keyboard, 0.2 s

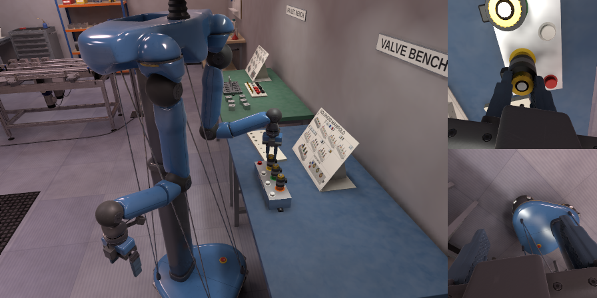R -346 806 626, 0 100 0, -87 0 49, 94. L 216 818 1278, 0 100 1, -97 0 24, 27. Base. Camera 959, -2 52 86, 100 3 0

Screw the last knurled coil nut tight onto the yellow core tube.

L> a1 e23 x27
